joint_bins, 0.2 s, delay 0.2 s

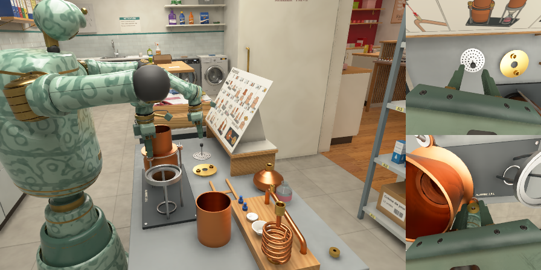R joints 106 22 -110 124 111 -85 118, 339 -57 170, 0 0 -100, 15 -99 0, 25. L joints 97 31 -110 77 109 -74 53, 592 195 120, 15 -4 -99, -26 -96 0, 40. Torso joints 319. Base. Camera 355 -977 582, 19 91 -36, 98 -22 -3

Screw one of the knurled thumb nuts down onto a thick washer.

123 130 132 128 128 122 85 94 128 128 128 128 128 128 128 93 128 128 128 128
